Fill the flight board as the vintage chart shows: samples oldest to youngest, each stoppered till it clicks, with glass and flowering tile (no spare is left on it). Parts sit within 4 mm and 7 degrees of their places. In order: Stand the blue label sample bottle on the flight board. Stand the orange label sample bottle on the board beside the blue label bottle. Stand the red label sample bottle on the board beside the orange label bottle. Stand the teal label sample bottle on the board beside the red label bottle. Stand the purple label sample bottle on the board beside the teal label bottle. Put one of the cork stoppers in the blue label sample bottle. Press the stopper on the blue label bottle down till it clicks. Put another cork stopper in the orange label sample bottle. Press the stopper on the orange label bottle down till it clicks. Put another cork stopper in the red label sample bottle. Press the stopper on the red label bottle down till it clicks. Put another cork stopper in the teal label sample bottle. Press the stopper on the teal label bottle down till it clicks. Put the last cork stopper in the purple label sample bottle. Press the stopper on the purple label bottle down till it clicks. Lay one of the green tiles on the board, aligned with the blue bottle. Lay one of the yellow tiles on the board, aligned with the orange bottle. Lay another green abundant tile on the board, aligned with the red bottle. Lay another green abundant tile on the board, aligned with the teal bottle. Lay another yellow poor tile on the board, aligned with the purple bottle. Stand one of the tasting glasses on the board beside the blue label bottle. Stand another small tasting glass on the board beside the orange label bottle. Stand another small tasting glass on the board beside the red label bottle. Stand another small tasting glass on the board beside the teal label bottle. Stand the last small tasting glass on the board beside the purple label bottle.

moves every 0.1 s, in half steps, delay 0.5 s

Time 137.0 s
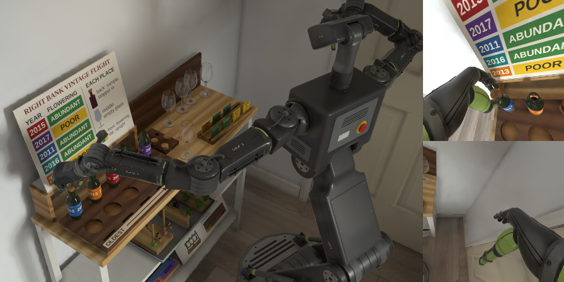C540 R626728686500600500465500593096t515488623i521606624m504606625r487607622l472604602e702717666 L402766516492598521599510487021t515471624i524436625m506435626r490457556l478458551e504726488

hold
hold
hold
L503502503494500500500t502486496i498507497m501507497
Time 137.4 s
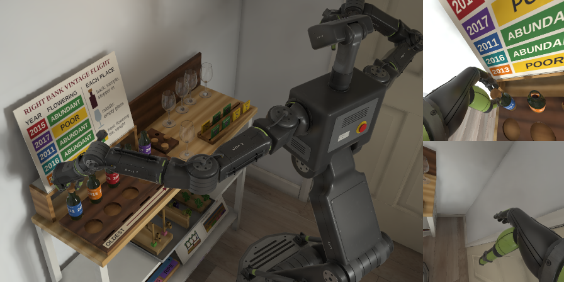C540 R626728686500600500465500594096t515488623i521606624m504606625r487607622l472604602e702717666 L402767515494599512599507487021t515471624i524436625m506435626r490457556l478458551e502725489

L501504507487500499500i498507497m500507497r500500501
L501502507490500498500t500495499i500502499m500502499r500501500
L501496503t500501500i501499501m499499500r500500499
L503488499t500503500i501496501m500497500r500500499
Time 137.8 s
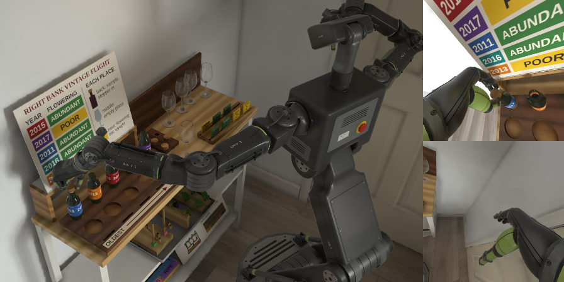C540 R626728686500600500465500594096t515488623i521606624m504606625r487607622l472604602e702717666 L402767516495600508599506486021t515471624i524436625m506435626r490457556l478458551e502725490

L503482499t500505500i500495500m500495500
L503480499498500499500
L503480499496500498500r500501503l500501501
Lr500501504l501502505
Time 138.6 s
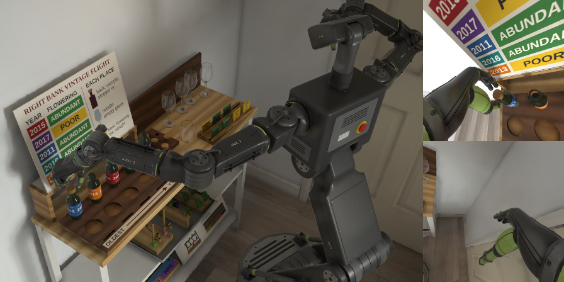C540 R626728686500600500465500594096t515488623i521606624m504606625r487607622l472604602e702717666 L402765516497600501599503486031t515476624i524431625m506429626r490457556l478458551e500724492

Lt500495500i500507500m500506500
Lt500495500i500504499m500503499
hold
Lt500496500m500501500
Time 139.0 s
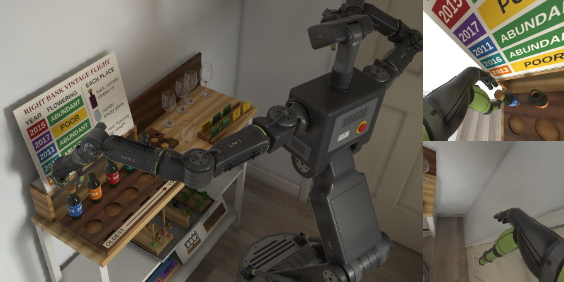C540 R626728686500600500465500593096t515488623i521606624m504606625r487607622l472604602e702717666 L402765516497600501599503486032t515477624i524430626m506429626r490459563l478460556e500724492

Lt500495498i499503499m500503499r500500499
Lt500499500i500499500m499500500r500501500
Li500499500m500499500
L502500501t500501501i500499501
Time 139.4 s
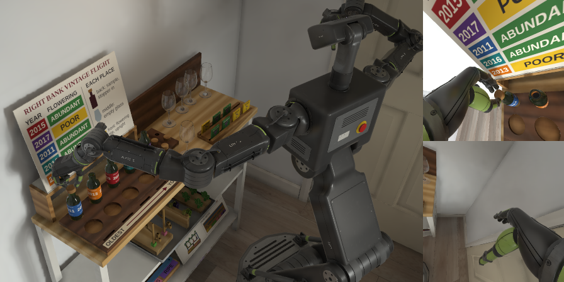C540 R626728686500600500465500593096t515488623i521606624m504606625r487607622l472604602e702717666 L402765516497600501599503486016t515470624i524439625m506439625r490459566l479461559e500724492

L502504501
L502508501r500499500
L504512500
L504514500
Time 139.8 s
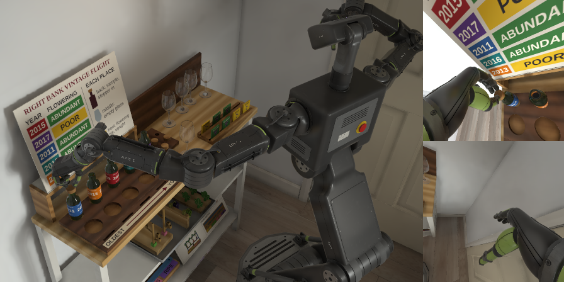C540 R626728686500600500465500593096t515488623i521606624m504606625r487607622l472604602e702717666 L402765516497600501599503486012t515467624i524440625m506440625r490460566l479461559e500724492

L504518500m500500501
L503524499
L502528496
L502530496m500499503
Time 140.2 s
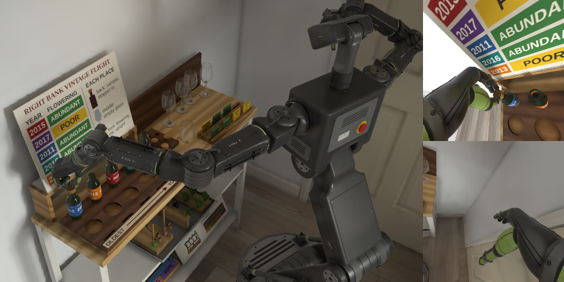C540 R626728686500600500465500593096t515488623i521606624m504606625r487607622l472604602e702717666 L402767516497600501599503486012t515467624i524440626m506440624r490460566l479461559e500724492

L502530496i500499500
hold
hold
L502522494m501498504
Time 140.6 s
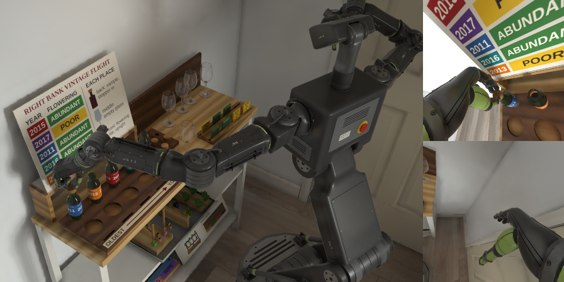C540 R627728686500600500465500593096t515488623i521606624m504606625r487607622l472604602e702717666 L402767517495600501599505486012t515467624i523440626m506440623r490460566l479461559e500724492

L502512494
L502504496m501498504
L501494498t500499500m500497504
L503490499
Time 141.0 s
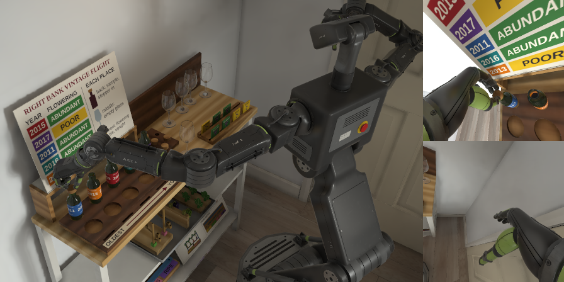C540 R627728686500600500465500593096t515488623i521606624m504606625r487607622l472604602e702717666 L402767517495600501599505486012t515467624i523440626m506441623r490460566l479461559e500724492

L504486502
L508480508m500499500
L514474519500502500500t500505500i500496500m500497498
L526478537500506500500t500515500i500485500m500486497
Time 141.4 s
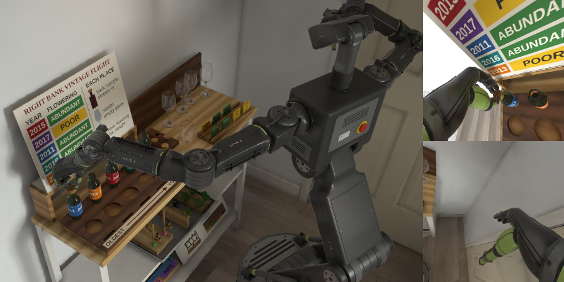C540 R626728686500600500465500594096t515488623i521606624m504606625r487607622l472604602e702717666 L402766516497600501599503486012t515467624i523439626m507440627r490459566l479461559e500724492

L536484554500510500500m500487498
L547486570500514500500e514510488
L555484582500518500500e510512491
L560484588500522500500
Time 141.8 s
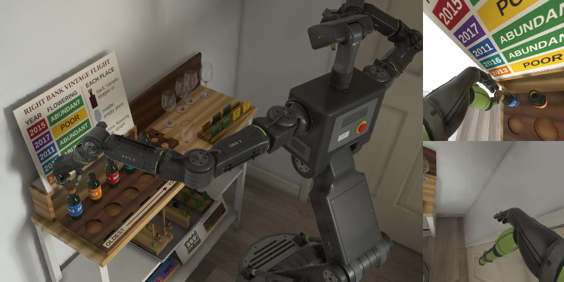C540 R626728686500600500465500594096t515488623i521606624m504606625r487607622l472604602e702717666 L403763518497600500599503485014t515467625i523439626m506438628r490459566l479461559e500724491

L560484588500526500500
L560484588501528498500
L560484590501530498500
L559486592501532498500
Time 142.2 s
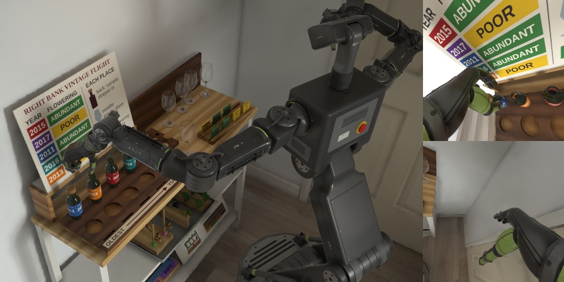C540 R626728686501600500465500594096t515488623i521606624m504606625r487607622l472604602e702717666 L412760532497600501597503476041t515481625i524425626m506425626r490459566l479461559e503726489

L558488589501532498500
L559490588500534500500
L560494588502534501500
L560498590503534499500
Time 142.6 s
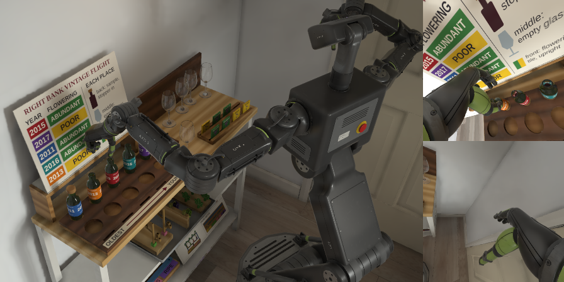C540 R626728686500600500465500594096t515488623i521606624m504606625r487607622l472604602e702717666 L425757551497600501590503456042t515481625i524424626m506425626r490459566l479461559e503725489

L558504589501532498500
L557514587501530498500
L557526585500530500500
L554544577500526500500
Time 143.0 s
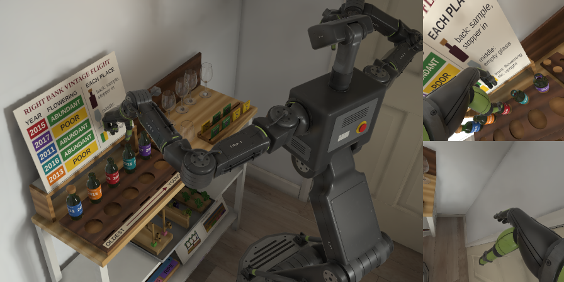C540 R626728686500600500465500594096t515488623i521606624m504606625r487607622l472604602e702717666 L438755571497600502576503435042t515481625i524424626m506425626r490459566l479461559e500724492

L547558568502522501500
L545570564503518499500e483498536
Re504496495 L543574562500516500500e480496542
L542574561500516500500
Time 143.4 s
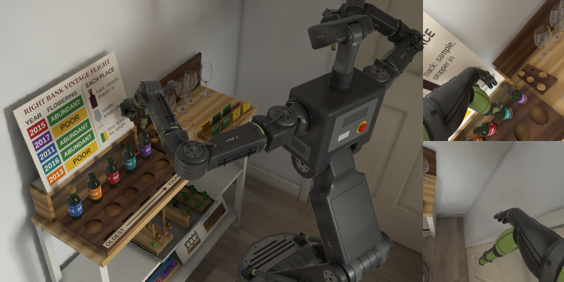C540 R626728686500600500465500594096t515488623i521606624m504606625r487607622l472604602e702717666 L450759590498600502559503419042t515481625i524424626m506425626r490459566l479461559e494722500

L541572558502514501500
L539568551502510501500
L532558544502508501500
L524546532
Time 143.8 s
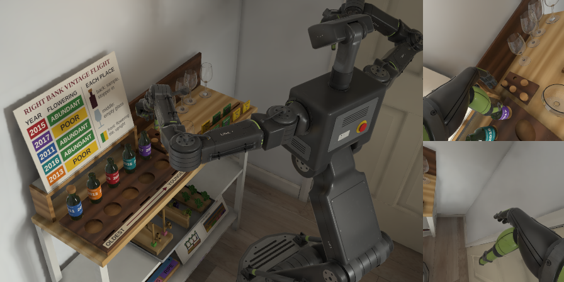C540 R626728687500600500464500593096t515488623i521606624m504606625r487607622l472604602e702716666 L460774605499600502546502411042t515481625i524424626m506425626r490459566l479461559e490722508

L514532519500502500500
L506516507
hold
hold
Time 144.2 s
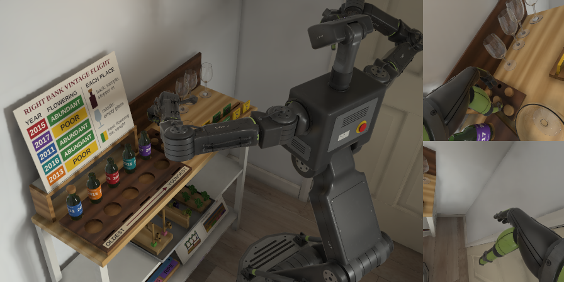C540 R626728687500600500465500594096t515488623i521606624m504606625r487607622l472604602e702716666 L468789617499600503538503408042t515481625i524424626m506425626r490459566l479461559e486724519

hold
L503498499
hold
L501504498
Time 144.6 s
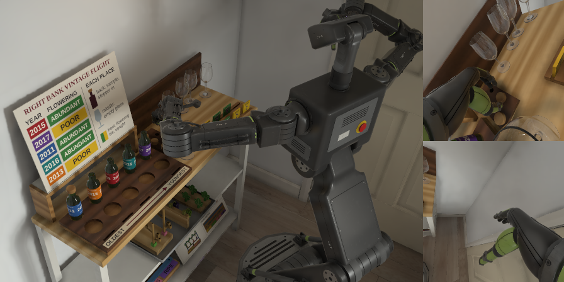C540 R626728687500600500465500593096t515488623i521606624m504606625r487607622l472604602e702716666 L470794620499600503538503407042t515481625i524424626m506425626r490459566l479461559e485725522

L499512497
L499518497
L501522498
L503522499
L501518498t500493500i500506500m500507500
L501510498t500487500i500512500m500513500
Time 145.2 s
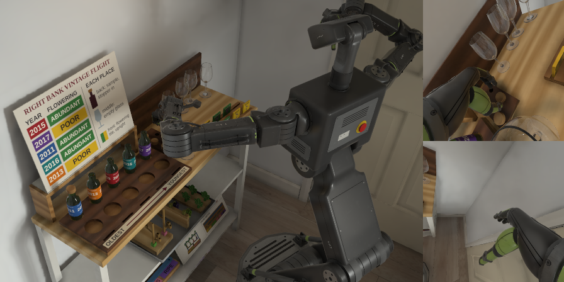C540 R626728687500600500465500594096t515488623i521606624m504606625r487607622l472604602e702716666 L470794620499600503538503407042t515481625i524424626m506425626r490459566l479461559e485726522

L501506498t500487500i500513500m500513500
Lt500498499i500502499m500502499
Lt501493498i500501499m500502498r500500499l500500499
Lt501486496i499503498m499505497r500500497l500500497
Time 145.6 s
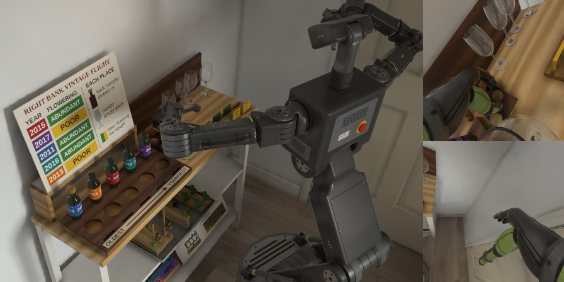C540 R626728687500600500465500594096t515488623i521606624m504606625r487607622l472604602e702716666 L470799620499600502538503407041t515481625i524425626m506425626r490459566l479461559e485727523

Lt501484495i499506498m499508497
Lr500500497l501500497
Lt500488497r500500497l501499498
Lt500491498i500504499m500507498l501499498
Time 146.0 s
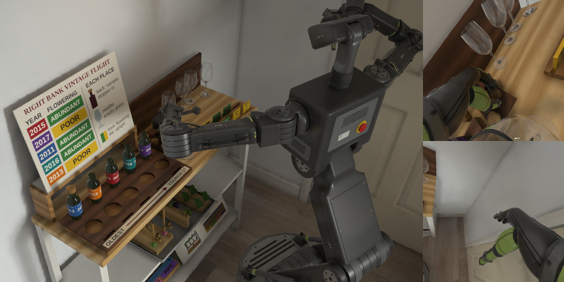C540 R626728687500600500465500593096t515488623i521606624m504606625r487607622l472604602e702716666 L470801619499600503538503407024t515473625i524435625m507434626r490459566l479461559e485728524

Lr500500497l500500498
Ll500500498
Lt500490497r500499497l500500498
hold
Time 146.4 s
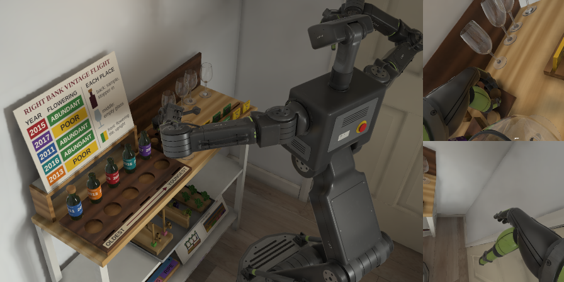C540 R626728687500600500465500593096t515488623i521606624m504606625r487607622l472604602e702716666 L470801619499600503538503407021t516470624i523435624m506434625r490460562l479461556e485728524

Lr500499498l500499498
L502498496
Lr499499498
L502500496
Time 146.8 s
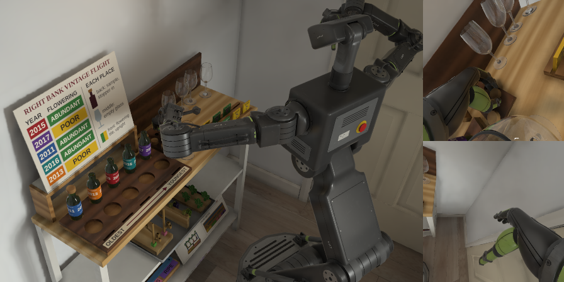C540 R626728687500600500465500593096t515488623i521606624m504606625r487607622l472604602e702716666 L470801620499600503538503407021t515471624i524436624m506434625r490460559l479460553e485728524

hold
hold
L501482498
L500464496e500486494
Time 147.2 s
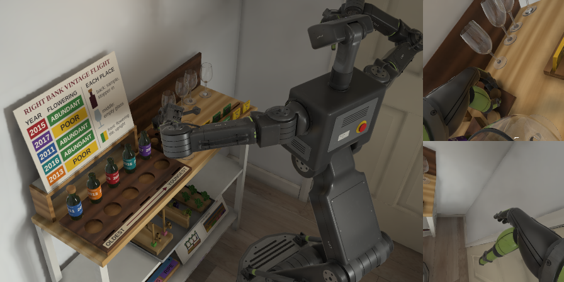C540 R626728687500600500465500594096t515488623i521606624m504606625r487607622l472604602e702716666 L470801619499600503538503407021t515471624i524436624m506434625r490458557l479459551e485728523

L492446488e503480482
L485436474502496501500e507480468
L477428462502494501500
L470418453499492502500
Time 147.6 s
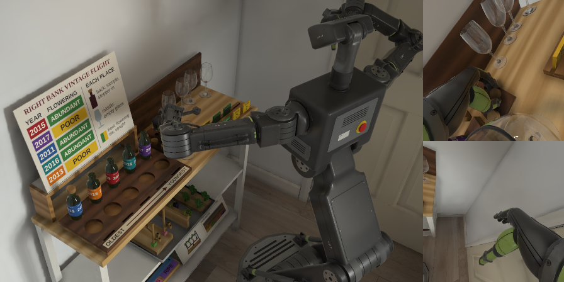C540 R626728687500600500465500594096t515488623i521606624m504606625r487607622l472604602e702716666 L470800619499600502538503407021t515471624i524436624m506434625r490458556l478459551e485727523

L470414448499490502500
L468412447501490503500t500488497i499505499r500499500l500499500
L467416445500488504500t500487496i499506499m500508497
L466420442500484504500t500485496m500509497
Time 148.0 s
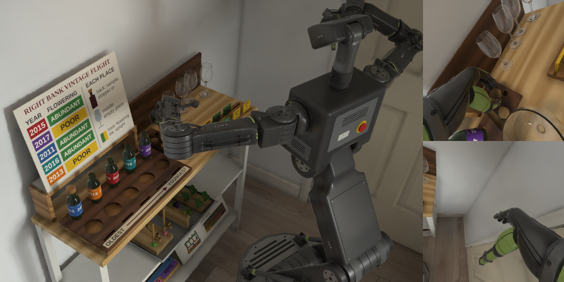C540 R626728687500600500465500593096t515488623i521606624m504606625r487607622l472604602e702716666 L466787614498600503540504408021t515471624i524436624m506434625r490458556l478459551e487723516

L460434435500482504500t500487497m500508497
L454452429500478504500t500485496i499506498m500509497
L450470418500474506500t500488496i499505498m500508497
L446484412501472509500t500490498i499503499m500506498
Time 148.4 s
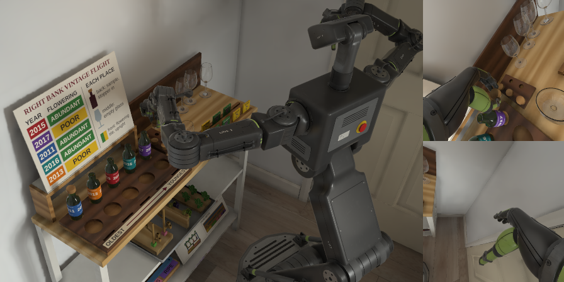C540 R626728687500600500465500594096t515488623i521606624m504606625r487607622l472604602e702716666 L459768603495600503547505412021t515471624i524436625m506434625r490457556l478458551e491722505

L445490409501470509500
L446492412501470509500e529514467
L444492411501470509500t501489497e528518469
L444492411501470509500
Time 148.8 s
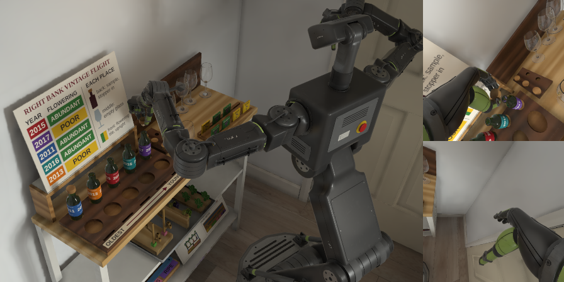C540 R626728687500600500465500593096t515488623i521606624m504606625r487607622l472604602e702716666 L449758587491600503561508421020t514471624i524437625m506434625r490457556l478458551e497723497

L444492411501472507500
L446494412501474507500i499504499m500507498
L447494415500478506500
L449496420500480506500m500507497
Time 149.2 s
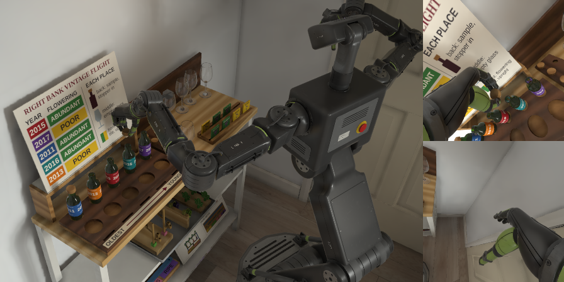C540 R626728686500600500465500593096t515488623i521606624m504606625r487607622l472604602e702716666 L436756568484599501576513437021t514471624i523436625m506434625r490457556l478458551e503726488

L457500432500486504500e507506494
L467508445500490504500t501490497i500504499e503510497
L478518465t501489497
L490524483499498502500t501488497i500505499
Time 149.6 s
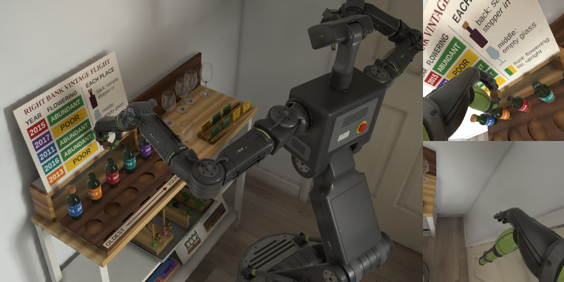C540 R626728686500600500465500593096t515488623i521606624m504606625r487607622l472604602e702716666 L423755548479598499586517453021t514471624i523436625m506434626r490457556l478458551e507727484

L499516493
L501504498
Lt501490497i499503499m500506498
hold
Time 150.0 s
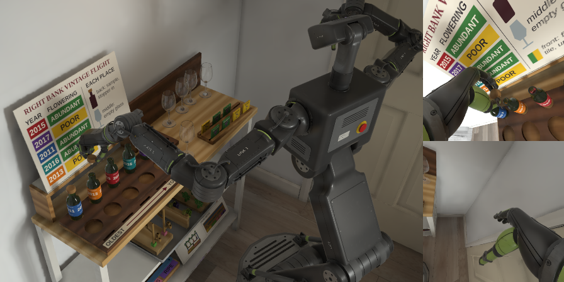C540 R626728686500600500465500593096t515488623i521606624m504606625r487607622l472604602e702716666 L415757536477597497589520460021t514471624i523436625m506434625r490457556l478458551e508729483

hold
hold
L503498503
hold
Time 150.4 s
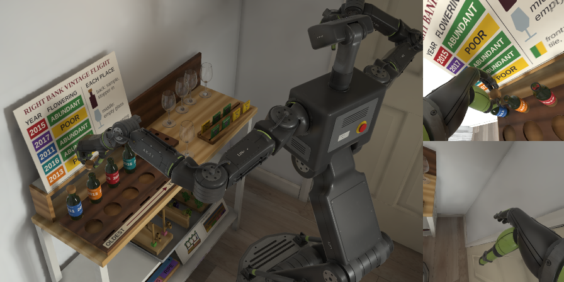C540 R626728686500600500465500594096t515488623i521606624m504606625r487607622l472604602e702716666 L415760535477597497590520460021t514471624i524436625m506434625r490457556l478458551e509729483

hold
L502496501
hold
hold
L502510501
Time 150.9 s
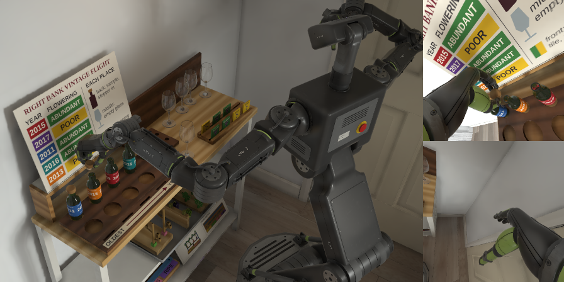C540 R626728686500600500465500594096t515488623i521606624m504606625r487607622l472604602e702716666 L415760535477597497590520460021t515471624i523436625m506434625r490457556l478458551e509729483

L504524502498500499500
L504528500
L502522501
L502516501
L504508502
hold
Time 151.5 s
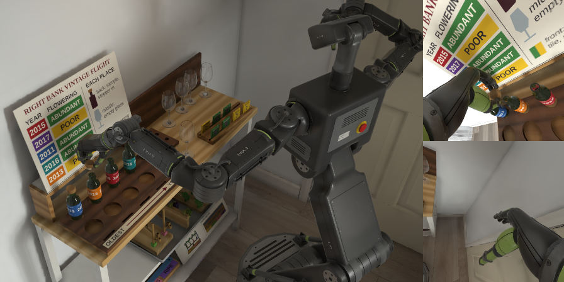C540 R626728686500600500465500593096t515488623i521606624m504606625r487607622l472604602e702716666 L415762535477597497590520460021t515471624i523436625m506434625r490457556l478458551e509728483

L506500500
L506500500500500496500
L502502501501500492500
L496502500504498486500
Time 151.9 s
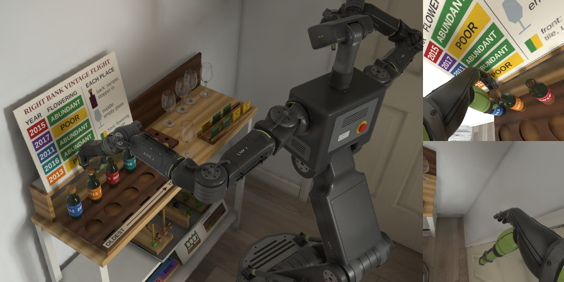C540 R626728686500600500465500593096t515488623i521606624m504606625r487607622l472604602e702716666 L415766535477597496590519460021t515471624i523436625m506434625r490457556l478458551e509728482

L492502499503498482500
L496500500504500486500
hold
hold
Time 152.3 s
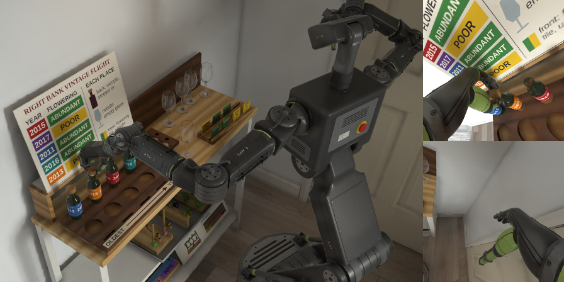C540 R626728686500600500465500594096t515488623i521606624m504606625r487607622l472604602e702716666 L416767535480598496590517460021t515471624i523436625m506434625r490457556l478458551e509728483

Li499505499
hold
hold
L498502499500500494500t502482495i499508497m500509497
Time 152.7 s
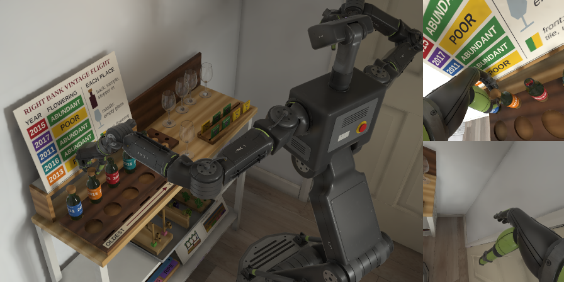C540 R626728686500600500465500593096t515488623i521606624m504606625r487607622l472604602e702716666 L415768535490599499592509461021t515471624i523436625m506434625r490457556l478458551e506727485

L496504498501500487500t502483495
L497502501502500490500t501494499i500502499m500503499
L500496500t500502500i500498500m500499500
L503488499t500504500i500496501m500496500
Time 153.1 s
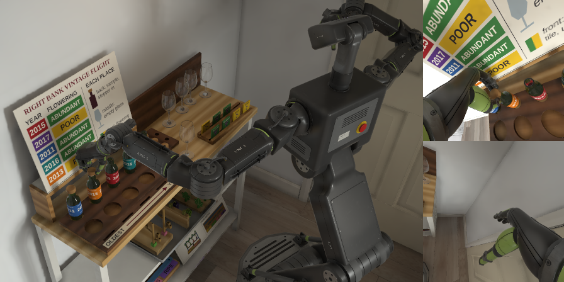C540 R626728686500600500465500594096t515488623i521606624m504606625r487607622l472604602e702716666 L415768535489599499592509461021t515471624i523436625m506434625r490457556l478458551e506727485

L503480499t500504500i500496501m500496500
L501478498501500498500i500497500
L501480498i500498500r500501504l500500502
L501488498503500499500t500501500i500498500l501502505
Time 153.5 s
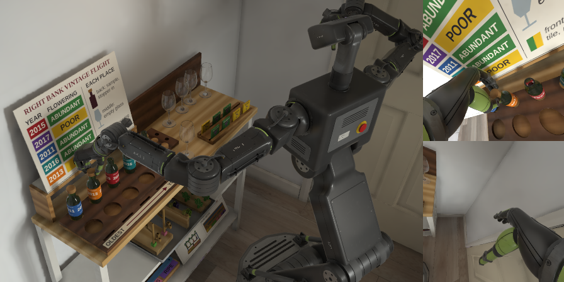C540 R626728686500600500465500593096t515488623i521606624m504606625r487607622l472604602e702716666 L414769535496600500592504461021t515472624i524436625m506434625r490457556l478458551e504726487

Lr500503504l501503504
Lr500501505l501502504
Lt500496500i500504500m500505500r500501506l500501505
hold
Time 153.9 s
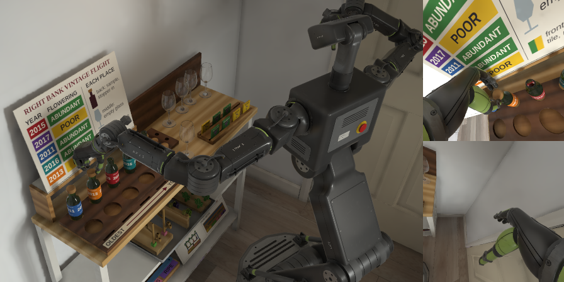C540 R626728686500600500465500594096t515488623i521606624m504606625r487607622l472604602e702716666 L414766535497600501592503461029t515475624i524432625m506430625r490457556l478458551e504726488

Lt500496500i500505500m500505500
Lt500496500i500505500m500505500
Li500505500m500505500
Lt500496500
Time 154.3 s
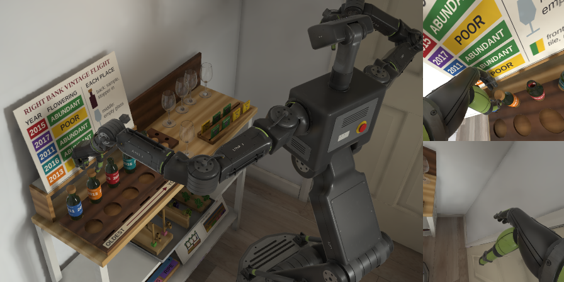C540 R626728686500600500465500593096t515488623i521606624m504606625r487607622l472604602e702716666 L414765535497600502592503461031t515476624i524431625m506430625r490460563l479461557e504726488

Lt500499500i500501500m500501500
Lt501493498i500504499m500504498r500500499l501500499
Lt500498500i500501500m500501500r500500499l501500500
L502500501t501494499i500503499m500503499l500500499
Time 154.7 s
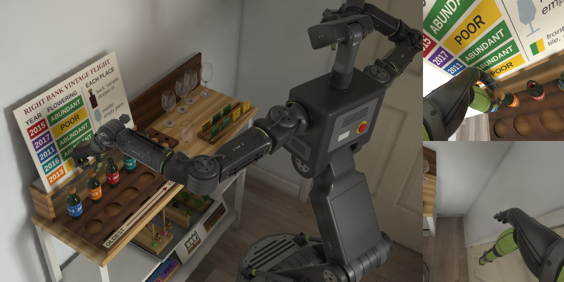C540 R626728686500600500465500593096t515488623i521606624m504606625r487607622l472604602e702716666 L414765535497600502592503461019t515471624i524437625m506437626r490460566l478461560e504726488

L502502501t501489497i499506498m500506498r500500497l500500497
L502506501t500502501i500498501m500498501r500500501l500500501
L503510499i500496501m500496501l500500501
L503514499r500500502
